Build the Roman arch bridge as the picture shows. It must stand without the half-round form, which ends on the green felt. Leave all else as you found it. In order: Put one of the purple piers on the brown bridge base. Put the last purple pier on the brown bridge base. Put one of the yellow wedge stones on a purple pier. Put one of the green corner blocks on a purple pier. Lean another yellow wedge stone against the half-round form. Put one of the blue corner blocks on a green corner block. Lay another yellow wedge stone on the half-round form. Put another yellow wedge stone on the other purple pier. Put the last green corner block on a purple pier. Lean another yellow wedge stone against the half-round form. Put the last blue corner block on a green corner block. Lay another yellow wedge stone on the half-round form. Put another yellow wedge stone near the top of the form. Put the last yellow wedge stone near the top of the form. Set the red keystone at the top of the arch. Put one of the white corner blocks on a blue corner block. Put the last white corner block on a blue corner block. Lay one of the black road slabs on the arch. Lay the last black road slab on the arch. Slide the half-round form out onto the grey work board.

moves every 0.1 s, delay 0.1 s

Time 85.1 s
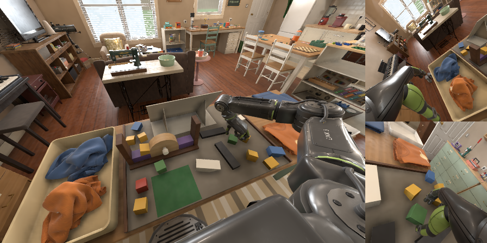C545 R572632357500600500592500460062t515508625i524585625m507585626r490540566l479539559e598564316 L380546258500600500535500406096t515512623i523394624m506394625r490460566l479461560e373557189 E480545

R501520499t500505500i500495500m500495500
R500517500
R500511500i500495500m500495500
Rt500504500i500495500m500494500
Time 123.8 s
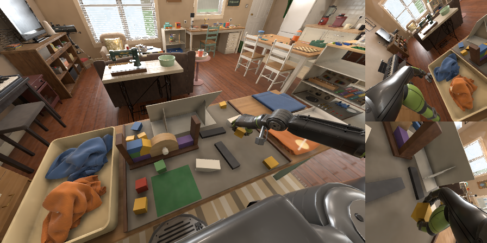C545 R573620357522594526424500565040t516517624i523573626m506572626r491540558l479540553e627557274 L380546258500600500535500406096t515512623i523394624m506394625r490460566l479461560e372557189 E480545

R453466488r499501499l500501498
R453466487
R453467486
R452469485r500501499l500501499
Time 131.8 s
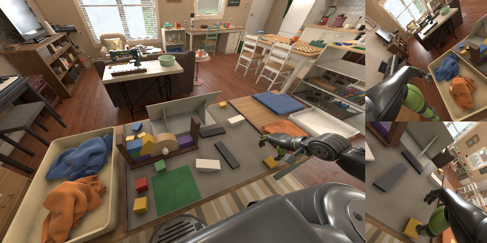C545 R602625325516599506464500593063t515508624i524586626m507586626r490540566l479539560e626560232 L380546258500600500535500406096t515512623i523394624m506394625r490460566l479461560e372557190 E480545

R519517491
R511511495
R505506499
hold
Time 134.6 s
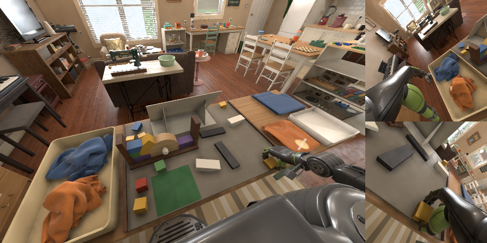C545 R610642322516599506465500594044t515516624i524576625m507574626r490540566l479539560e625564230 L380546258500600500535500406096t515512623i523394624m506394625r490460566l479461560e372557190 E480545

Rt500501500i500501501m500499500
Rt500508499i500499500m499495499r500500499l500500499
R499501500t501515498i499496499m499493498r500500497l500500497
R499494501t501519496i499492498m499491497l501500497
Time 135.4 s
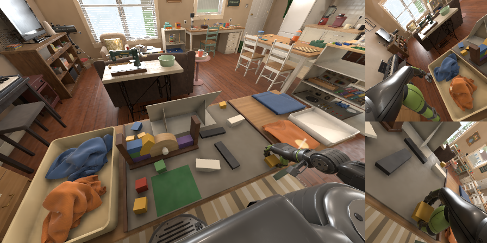C545 R608634323516599506465500594040t515518624i523573625m506573625r490540562l479540556e625562230 L380546258500600500535500406096t515512623i523394624m506394625r490460566l479461560e372557190 E480545

R468457519t501518497l500500498e506496519
R465458519r500501497l500501498e507497524
R464459519e507498531
R462461518r499501498l500501498e506498539
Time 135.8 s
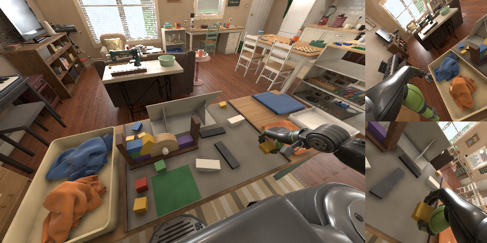C545 R595615330516599506465500594040t515518624i523573625m506573625r490541559l479540553e627560237 L380546258500600500535500406096t515512623i523394624m506394625r490460566l479461560e372557190 E480545

R459463517e504497546
R456466516e502496552
R454468515t500518497r500501499l500501499
R451473512
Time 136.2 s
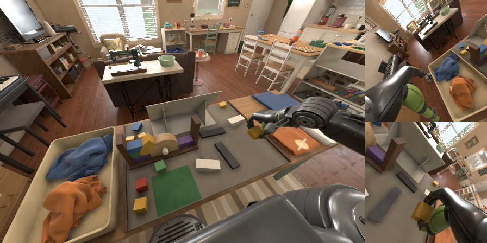C545 R577598337516599506465500594040t515518624i523573625m506573625r490541557l478541551e629559256 L380546258500600500535500406096t515512623i523394624m506394625r490460566l479461560e372557190 E480545

R448476510
R445482507
R443487505
R443492503e465484563
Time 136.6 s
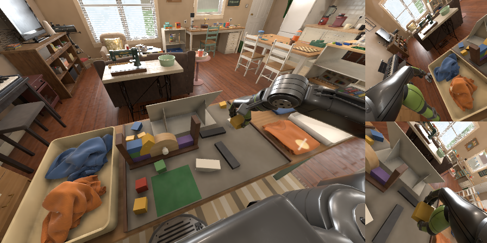C545 R555586341516599505465500594040t515518624i523573625m506573625r490542556l478542551e624554284 L380546258500600500535500406096t515512623i523394624m506394625r490460566l479461560e372557189 E480545

R442498502e459482559
R442504500e454484554
R443509499e448489549
R445515499e445495543
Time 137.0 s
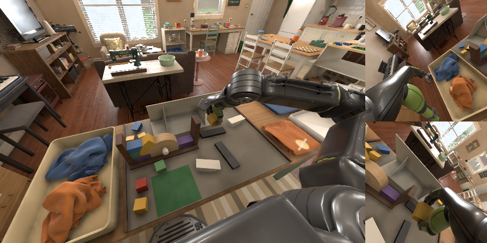C545 R529585342516599505465501594040t515518624i523573625m506573625r490542556l478542551e606547309 L380546258500600500535500406096t515512623i523394624m506394625r490460566l479461560e373557189 E480545

R447522500e445500536
R454532503e451505527
R462541506501501500500
R475548510
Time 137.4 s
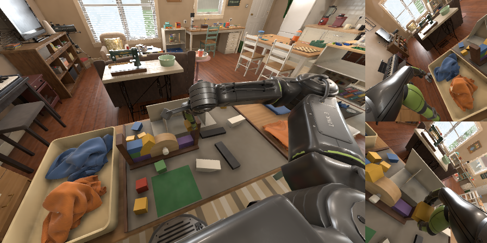C545 R506594342517598505465501594040t514518624i523573625m506573625r490542556l478542551e584548325 L380546258500600500535500406096t515512623i523394624m506394625r490460566l479461560e373557189 E480545

R488552513
R499547513
R504540512
R505529509e505510498
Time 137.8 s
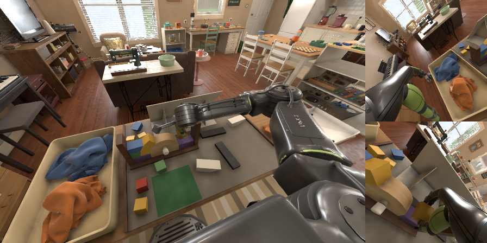C545 R499615347517598505466501594040t514518624i523573625m506573625r490542556l478542551e575558329 L380546258500600500535500406096t515512623i523394624m506394625r490460566l479461560e373557189 E480545

R505520505e502503499
R503510502e502499500
R502504500500500501500e503501499
Re502499499
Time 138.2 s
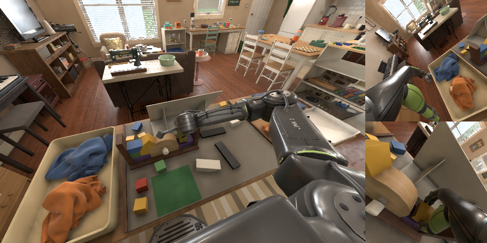C545 R500624350517598506466500594040t514518624i523573625m506573625r490542556l478542551e576561328 L380546258500600500535500406096t515512623i523394624m506394625r490460566l479461560e373557189 E480545

hold
hold
hold
R502500499
R503500498
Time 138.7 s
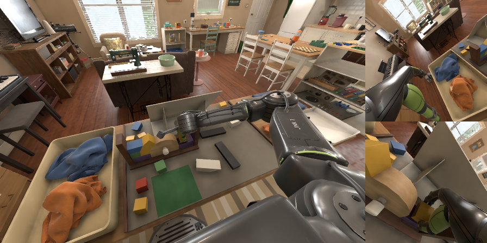C545 R500624350516599506466500594040t514518624i523573625m506573625r490542556l478542551e576562328 L380546258500600500535500406096t515512623i523394624m506394625r490460566l479461560e373557189 E480545

hold
hold
R498504499
R496507498500499499500
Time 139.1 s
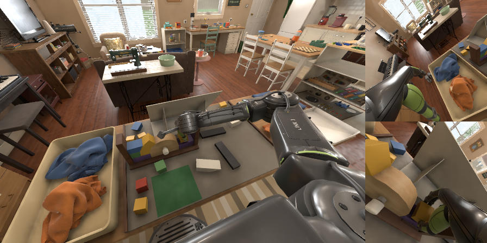C545 R500624350516599506466500594040t514518624i523573625m506573625r490542556l478542551e577562328 L380546258500600500535500406096t515512623i523394624m506394625r490460566l479461560e373557189 E480545

R495508498
R496508498500499499500
R498506498
R500504499
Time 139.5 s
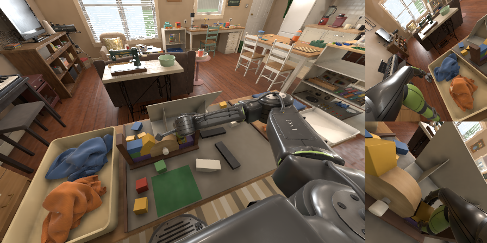C545 R498627349518598506465501594040t514518624i523573625m506573625r490542556l478542551e574564329 L380546258500600500535500406096t515512623i523394624m506394625r490460566l479461560e373557189 E480545

hold
R501501499
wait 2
Rt501509499i500496500m500495499
Rt501500500i501500500m500499500
Rt500498500i500502500m500502500
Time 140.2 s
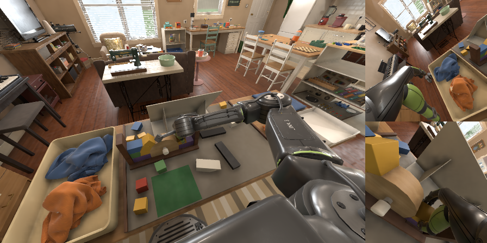C545 R498627349517598506465501594041t515517625i524574625m506573625r490542556l478542551e573564329 L380546258500600500535500406096t515512623i523394624m506394625r490460566l479461560e373557189 E480545

Rt500496500i500504500m500504500
Rt500491500i499511500m500512500r500499502l500499501
Ri500510500m500511500r500497503l501497503
Rt500495500i500506500m500507500r500499506l500499504
R501501500t500499500r500500504l500499503
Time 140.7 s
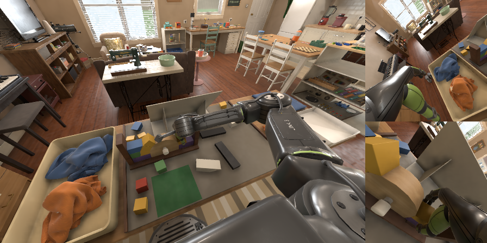C545 R498627349518598506465501594060t515509625i523583625m506584625r490541558l478541552e573564329 L380546258500600500535500406096t515512623i523394624m506394625r490460566l479461560e373557189 E480545

R501497500r500500503l500501504
R501489500r500500502l501499504
R501478497r500500502
R500466492r500500502l501499502e501480501
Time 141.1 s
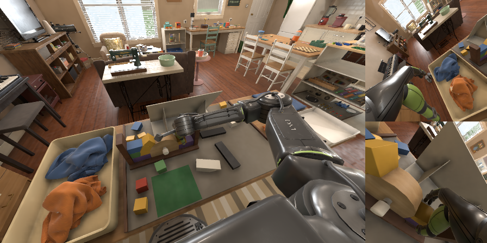C545 R498624349518598506465501594062t514508625i523585625m506585625r490540563l478540558e574562329 L380546258500600500535500406096t515512623i523394624m506394625r490460566l479461560e373557189 E480545

R497466479502499496500r500500502e490477505
R493477461504497491500r500500502l500500501e471481509
R489492447505495487500e451489511
R483498444506495485500e433482509
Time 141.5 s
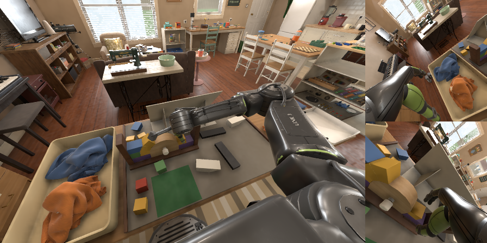C545 R496612340523597509463500593062t514508625i523585625m506586625r490540565l479539559e568556331 L380546258500600500535500406096t515512623i523394624m506394625r490460566l479461560e373557189 E480545

R476509450506496485500e418484502
R466517459506496487500e415499493
R459523469505497491500e424511487
R457526477
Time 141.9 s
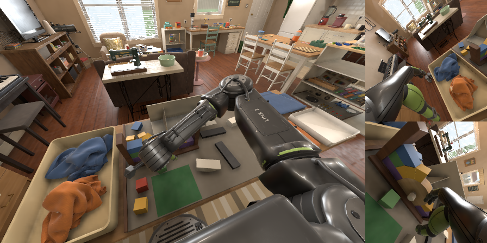C545 R486614319541589520456500590062t514508625i523585625m506586625r490540566l479539560e536553332 L380546258500600500535500406096t515512623i523394624m506394625r490460566l479461560e373557189 E480545

R463526484500499499500
R471525489e472523486
R482522493e486528490
R493517497e497523495
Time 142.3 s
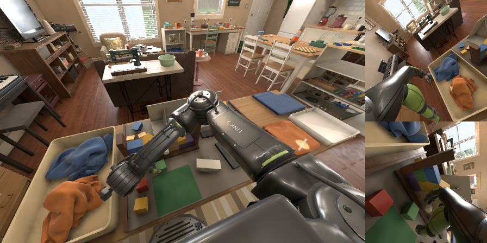C545 R470625312545586523455500589062t514508625i523585625m506586625r490540566l479539560e517562325 L381546258500600500535500406096t515512623i523394624m506394625r490460566l479461560e373557189 E480545

R499512500500500501500
hold
hold
hold
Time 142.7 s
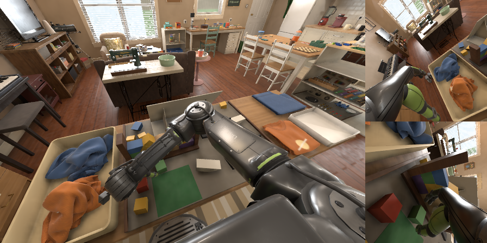C545 R467630311545587522455500589062t515508625i523585625m506586625r490540566l479539560e516569323 L381546258500600500535500406096t515512623i523394624m506394625r490460566l479461560e373557189 E480545

R504504501
R506508502e505506501
R509514503e506504502
R510517503
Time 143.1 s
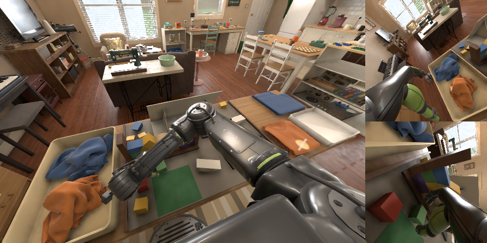C545 R469633312545587522455500589062t515508625i523585625m506586625r490540566l479539560e517571324 L381546258500600500535500406096t515512623i523394624m506394625r490460566l479461560e373557189 E480545

R509516503
R508515503t500504500i500495500m500495500
R507511503
R505507501t500504500i500495500m500495500
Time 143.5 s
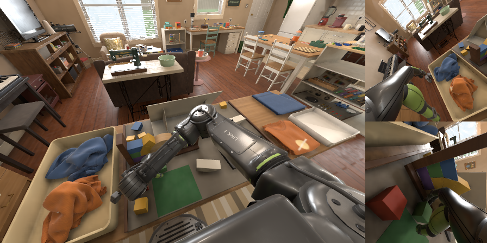C545 R473639314545587523455500589056t515511625i524582625m506582625r490540566l479539560e520574324 L381546258500600500535500406096t515512623i523394624m506394625r490460566l479461560e373557189 E480545

R502504500t500504500i501500500m500495500
R501502501t500504500i500501500m500499500
R500501501t500504500i500501500m500501500
R500500501t500504500
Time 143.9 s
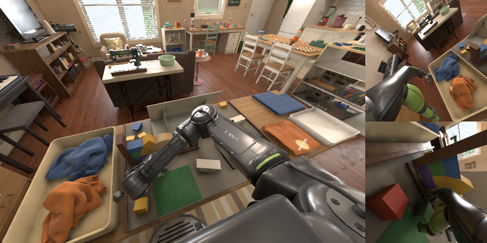C545 R473640314545587522455500589051t515515625i524582625m506580626r490540566l479539560e521574324 L381546258500600500535500406096t515512623i523394624m506394625r490460566l479461560e373557189 E480545

R500500501t500504500
R500501502t500504500
Rt500504500
Rt500501500
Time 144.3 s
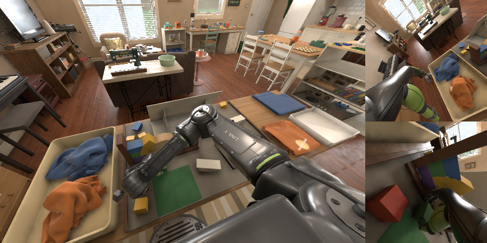C545 R472640315545587522455500589048t515519625i524582625m506581626r490540566l479539560e521574324 L381546258500600500535500406096t515512623i523394624m506394625r490460566l479461560e373557189 E480545

Rt500503499i500498500m500497499
Rt501510498i500494500m500494499r500500497l500500498
Rt501516496i499491499m500491498l501500497
Rt501515497i499492499r500500497
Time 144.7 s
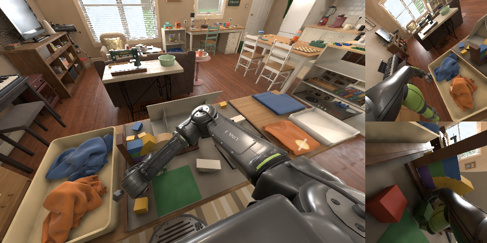C545 R472640315545587522455500589042t515522624i524580625m506578625r490540564l478539559e521574324 L381546258500600500535500406096t515512623i523394624m506394625r490460566l479461560e373557189 E480545

R501499499t501515497i499491499m500491498r500500497l501501497
R499491498r500500497
R497482498r500500497l500500498
R500470498r500500497l500500498e496473504
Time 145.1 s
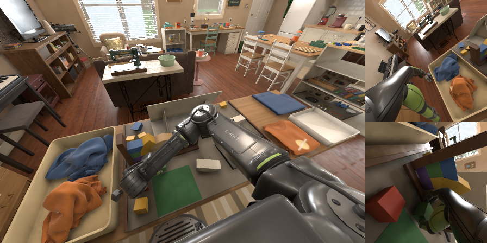C545 R472637315544587523455500589040t515523624i523579625m506577625r490540561l479540555e520573325 L381546258500600500535500406096t515512623i523394624m506394625r490460566l479461560e373557189 E480545

R508461499500501500500e496451506
R526462506500502500500t501516496r500501498l500501498e511438510 Le499497501
R544467516500503500500e534446513
R548470527500504500500e548459512
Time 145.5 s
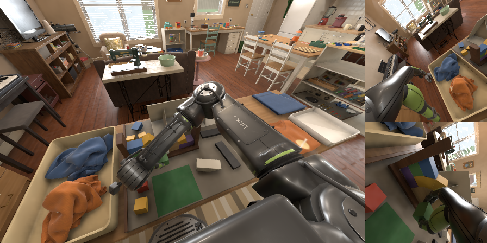C545 R482620318544587522457499590040t515523624i524578625m506577625r490541558l479541552e527550329 L381546258500600500535500406096t515512623i523394624m506394625r490460566l479461560e374556190 E480545

R544473536500505499500r499501499l500501499e551457507
R537479544499505499500e551462502
R529485549500504500500e548475499
R522495546500503500500r500501499l500500499
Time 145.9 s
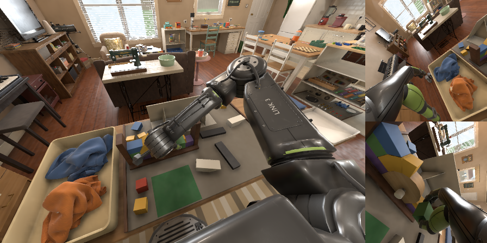C545 R497610336546587518463500593040t515523624i524578625m506577625r490542557l478542552e548537331 L380546258500600500535500406096t515512623i523394624m506394625r490460566l479461560e373557189 E480545

R517503538500502500500e529504500
R512507527501502500500e519508501
R508508517
R504505507
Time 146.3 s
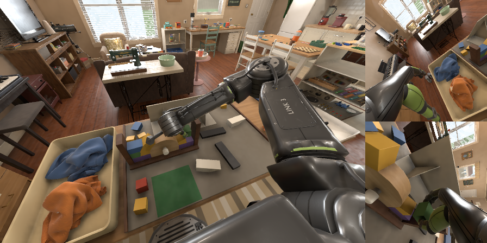C545 R502612348547587517466500594040t515523624i524578625m506577625r490542556l478542551e556539331 L380546258500600500535500406096t515512623i523394624m506394625r490460566l479461560e373557189 E480545

hold
hold
hold
R502502500500497500500
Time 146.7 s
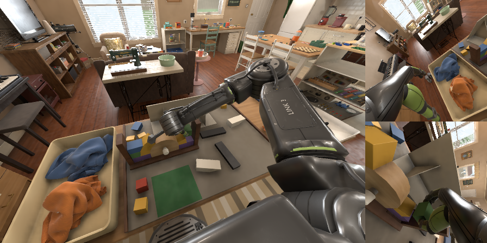C545 R502612349547587517466500594040t515523624i524578625m506577625r490542556l478542551e557540331 L380546258500600500535500406096t515512623i523394624m506394625r490460566l479461560e373557189 E480545

R503504500500495499500
R507507501500496499500
R510512502500497500500
R509517502
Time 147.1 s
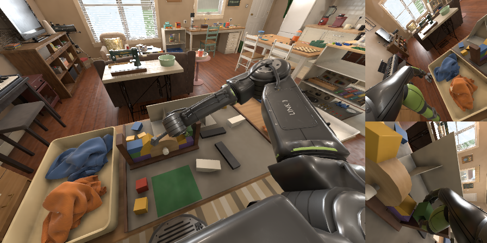C545 R504614350547586520461500592040t515523624i524578625m506577625r490542556l478542551e559541331 L380546258500600500535500406096t515512623i523394624m506394625r490460566l479461560e373557189 E480545

R505520501
R502518500
R502516499
R502511499
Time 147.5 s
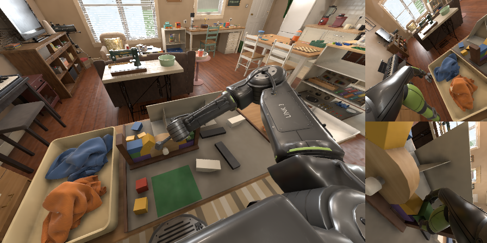C545 R506622350546586520460500592040t515523624i524578625m506577625r490542556l478542551e560545332 L380546258500600500535500406096t515512623i523394624m506394625r490460566l479461560e373557189 E480545

R502507500
R501504500
hold
hold
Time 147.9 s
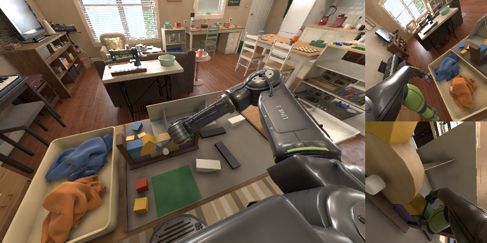C545 R506625351546586520460500592040t515523624i524578625m506577625r490542556l478542551e560547332 L380546258500600500535500406096t515512623i523394624m506394625r490460566l479461560e373557189 E480545

hold
R501502499
R501504499e499496500
R502504499
R502503500
hold
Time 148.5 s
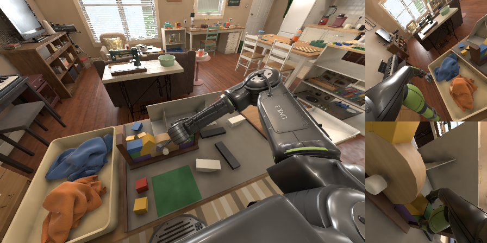C545 R506626350546586520460500592040t515523624i524578625m506577625r490542556l478542551e560547332 L380546258500600500535500406096t515512623i523394624m506394625r490460566l479461560e373557189 E480545

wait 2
R501501499t500508499i500496500m500496500
Rt501500500i500499500m500499500
Rt500498500i500502500m500502500
Rt500496500i500504500m500504500
Rt500488500i500510500m500510500r500499502l500499501
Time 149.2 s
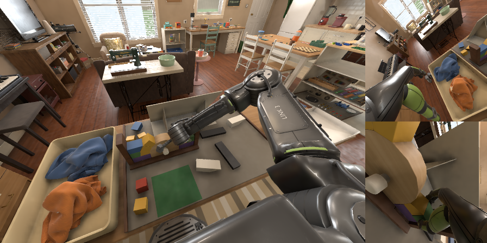C545 R506626350546586520460500592043t515521624i524580625m506578625r490542556l478542551e560548332 L380546258500600500535500406096t515512623i523394624m506394625r490460566l479461560e373557189 E480545

Rt500488500i500507500m500507500r500497503l501497503
Ri500501500m500502500r500499506l501498505
Rt500497500m500499500r500499504
R501496500r500500503 L500504496502501501500t500489501i500515501m500512500
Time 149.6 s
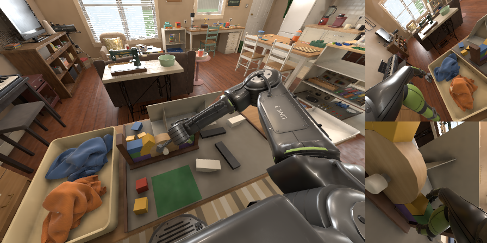C545 R506626350546586520460500592063t515509624i524587626m506586625r490540560l478539554e559548332 L380546258500600500535500406096t515512623i523394624m506394625r490460566l479461560e373557189 E480545

R501488500r500500502l500500502 L496509489505503504500
R501475499r500500502 L491518479509506508500t500487501i500512500m500512500e509542490
R501460499r500500502l500500502 L485529469514509512500t500488500m500511500e521566484
R501448499r500500502 L480539465518511514500t500495500i501505500m500505500e538580478
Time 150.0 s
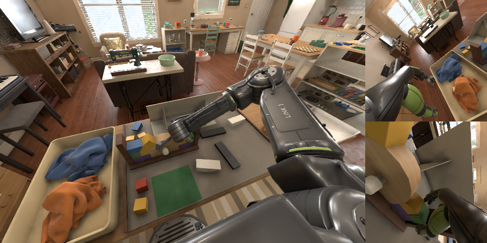C545 R506620350546586520460500592062t515508624i524585626m506585625r490540563l478539557e561544331 L378550254494600508530509405078t515500624i523410625m506406625r490460566l479461560e375568186 E480545

R501442500r500500502l501500502 L478545465520512516500t500496500m500505500e556581474
R501442500 L483548480517510516500t500496500i500503500l500500499e559568484
R502442500500500500500 L492547507511506512500t501485499i499506500m500507499r500500498l500500498e547551500
R501448501 L502536534503501506500t500496500i500503500m500502500r500500499l500500499
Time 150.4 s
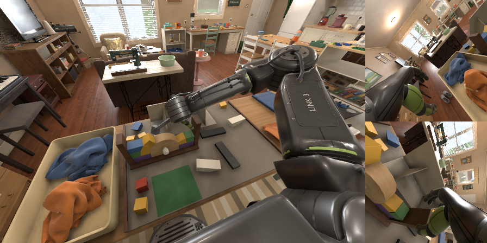C545 R506596351546586521460500591062t515508624i524585626m506585625r490540566l479539559e567531328 L368568243476590536509539409064t515493625i524414625m506414625r490460566l479461560e397603179 E480545

R501457502 L512519552496497499500t500503500i500499500m500499500r500500501l500500501
R501467502e503481490 L518506560491493495500r500500501l500500501
R500478501 L521499562488491492500
R500488500 L521496557488491491500
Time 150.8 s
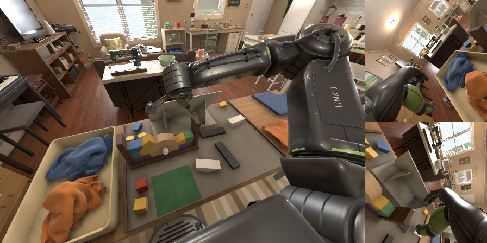C545 R506576350546587521460500591062t515508624i524585626m506585625r490540566l479539559e570521323 L371578262474591533512537408060t515490624i524416625m506415625r490460566l479461560e396604181 E480545

R501496500 L518495548489492492500
L516494542490493493500
L515494538491492494500
L513494536491492494500e487396527
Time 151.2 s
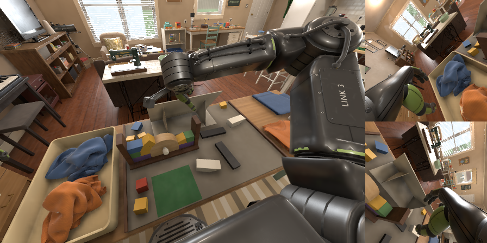C545 R506572350546586521460500591062t515508624i524585626m506585625r490540566l479539559e570520322 L379576283483598514526518405061t515491624i524415625m506415625r490460566l479461560e375571189 E480545

L511494531493493494500e499414530
L511496524495495495500e504442528
L506496514498496497500e504469518
L503498505499498499500
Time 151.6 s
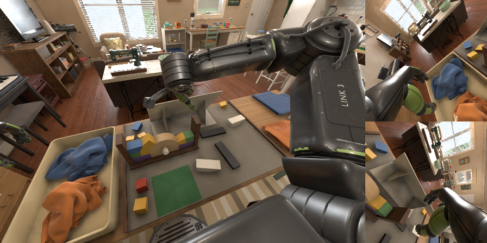C545 R506572350546586520460500591062t515508624i524585626m506585625r490540566l479539559e570519322 L384574297491600500536504407061t515491624i524415625m506415625r490460566l479461560e372533201 E480545

hold
hold
hold
hold
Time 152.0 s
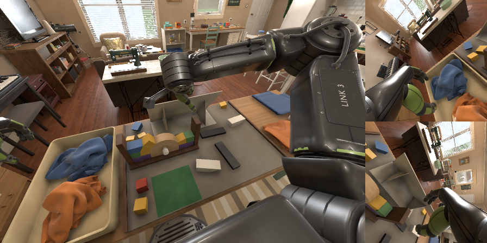C545 R506572350546586521460500591062t515508624i524585626m506585625r490540566l479539559e570520322 L384574298492600500537503407061t515491624i524415625m506415625r490460566l479461560e373532202 E480545

hold
L502501499
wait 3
B501500504
B506499515
B512498531
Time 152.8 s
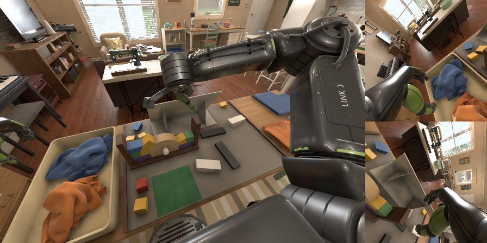C545 R506572350546586520460500591062t515508624i524585626m506585625r490540566l479539559e570520322 L384574298492600500537503407061t515491624i524415625m506415625r490460566l479461560e373533202 E480545

B517497546
B521496557
B524496565
B526497568
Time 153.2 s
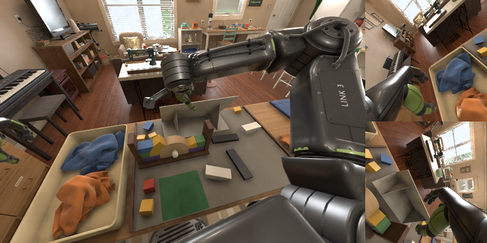C545 R506572351546586521460500591062t515508624i524585626m506585625r490540566l479539559e570520322 L384574298491600500537503407061t515491624i524415625m506415625r490460566l479461560e372532202 E480545

B525497567
B523496562
B519497553
B515498541
